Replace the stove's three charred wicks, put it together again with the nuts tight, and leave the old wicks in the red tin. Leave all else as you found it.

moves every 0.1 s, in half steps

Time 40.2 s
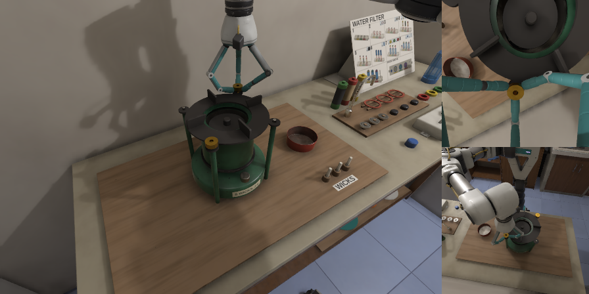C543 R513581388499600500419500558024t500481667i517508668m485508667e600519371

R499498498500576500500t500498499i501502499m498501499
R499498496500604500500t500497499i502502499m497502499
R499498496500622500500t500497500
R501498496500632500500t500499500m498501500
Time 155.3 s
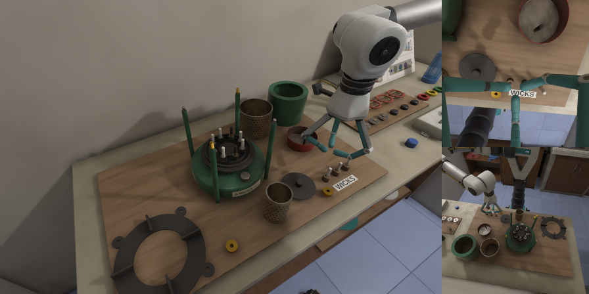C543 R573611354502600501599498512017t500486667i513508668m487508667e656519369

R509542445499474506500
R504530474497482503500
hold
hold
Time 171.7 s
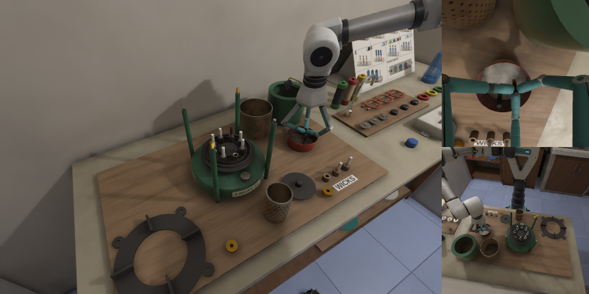C543 R570624392510599505598489518003t500492666i507504667m494504667e646524373

R499500498m508496495
Ri491494494m507496496
Rt500504499i493495496m506497497
Rt500501500i498498499m502499499
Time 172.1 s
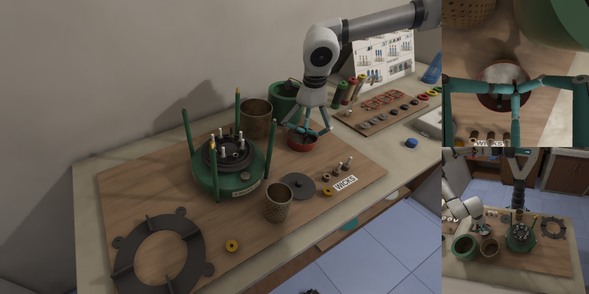C543 R570624392510599505598489518003t500492667i508504667m494504667e646524373

R499498498500498500500t500499500i501500500m500501500
R499498498500496500500t500499500i501501500m499501500
R499498498500494500500t500498500i501501500m498501500
Rt500498500i502501500m498501500
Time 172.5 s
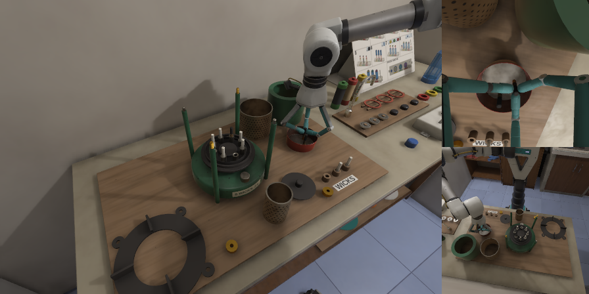C543 R569624392510599505597489520008t500490667i509506668m492505667e646524373

R499494496500496500500t500495500i504502500m495503500
R501478496t500496500m496502500
R500458498500498500500
R500428498500496502500
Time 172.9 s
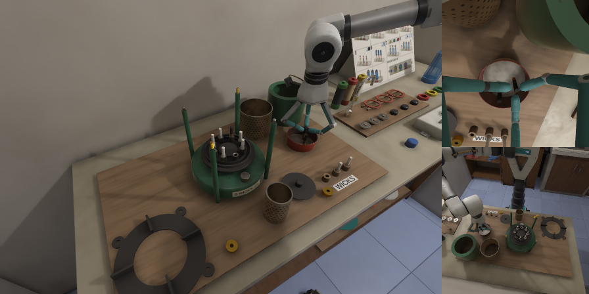C543 R570620392510599505597489522016t500485667i513508668m488507667e646523373

R501404496500496502500t500500501
R502386492499494504500
R505386481497494503500e528458484
R515416452497494503500e539470483
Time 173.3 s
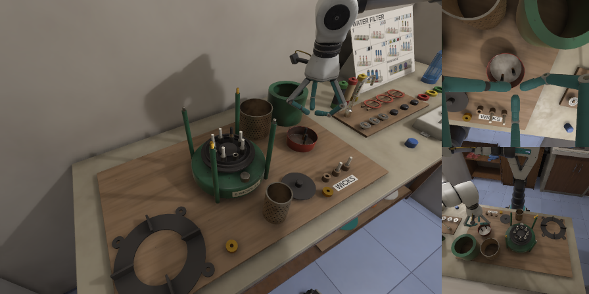C543 R570602390507600505596492525017t500485668i513508668m488507667e651517370

R527454420497494503500e548482481
R535496395497494503500
R537520389497494505500
R537534388495494505500
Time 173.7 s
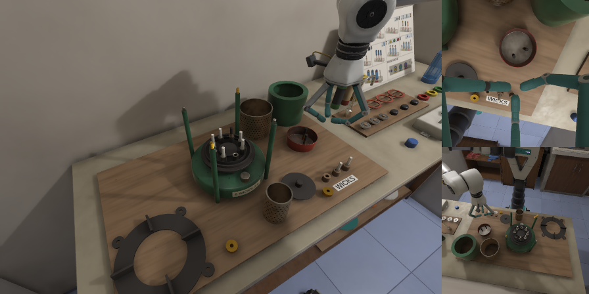C543 R576601373504600504596495529017t500485668i513508668m488507667e659515367

R539542390495494503500
R534552399495494503500
R529562412497494503500e529528490
R521562439497494503500e522526493
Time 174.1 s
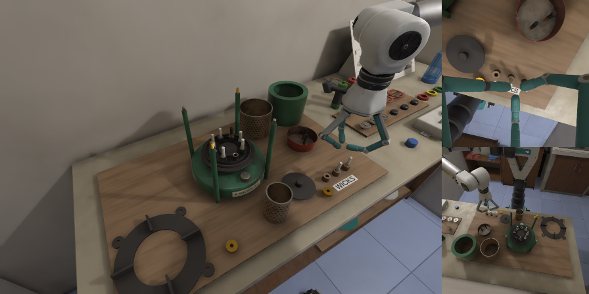C543 R582610357502600502595498532017t500485668i513508668m488507667e666520365

R510554465497494505500
R504534484
R501516494498496501500
hold
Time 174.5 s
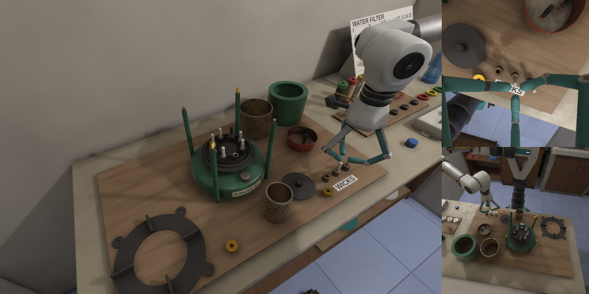C543 R583616354500600501594500535017t500485668i513508668m488507667e668523365

R499498498
hold
hold
R499514498
R497530497
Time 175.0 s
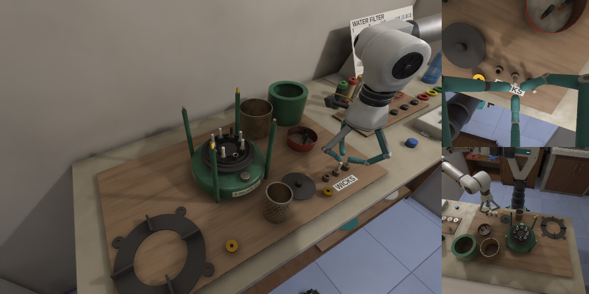C543 R582617354500600500594500535017t500485668i513508668m488507667e667523365

R497544497
R499544498
R499530498
R499514498
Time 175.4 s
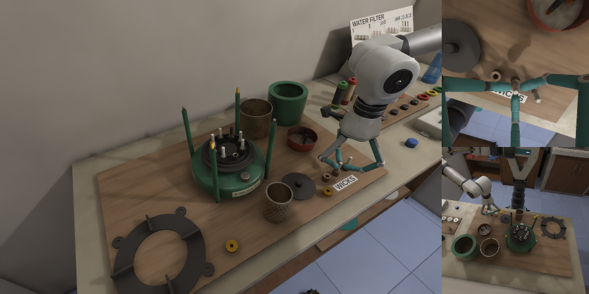C543 R582624354500600500594500535017t500485668i513508668m488507667e666526366

hold
hold
hold
Rt500505500i496497500m504498501
hold
